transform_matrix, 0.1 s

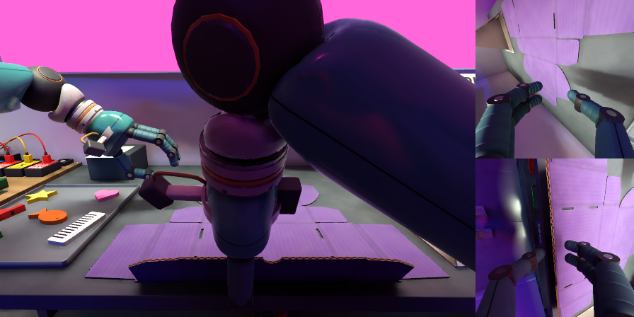R 423 -3 52, 40 1 -92, 92 -1 40, 30, tips 0 -24 145, 12 23 146, -12 23 146. L 650 149 88, 20 -73 -65, 11 67 -73, 39, tips 0 28 146, 12 -27 147, -12 -27 147. Base. Head 0 17. Camera 201 0 245, 96 0 -30, 0 -100 0
right matrix: 0.007 0.918 0.398 0.423 1.000 -0.012 0.009 -0.003 0.013 0.397 -0.918 0.052; gripper: 0.030; thumb: 0.000 -0.024 0.145; index: 0.012 0.023 0.146; middle: -0.012 0.023 0.146
left matrix: -0.974 0.105 0.202 0.650 -0.080 0.674 -0.734 0.149 -0.214 -0.731 -0.648 0.088; gripper: 0.039; thumb: 0.000 0.028 0.146; index: 0.012 -0.027 0.147; middle: -0.012 -0.027 0.147
base: 0.000 0.000 0.000
head: -0.001 0.301

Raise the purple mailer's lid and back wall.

right matrix: 0.007 0.918 0.397 0.423 1.000 -0.012 0.010 -0.002 0.013 0.397 -0.918 0.052; gripper: 0.024; thumb: 0.000 -0.019 0.145; index: 0.012 0.019 0.146; middle: -0.012 0.019 0.146
left matrix: -0.974 0.105 0.202 0.650 -0.080 0.675 -0.734 0.149 -0.213 -0.731 -0.649 0.088; gripper: 0.040; thumb: 0.000 0.029 0.146; index: 0.012 -0.028 0.147; middle: -0.012 -0.028 0.147
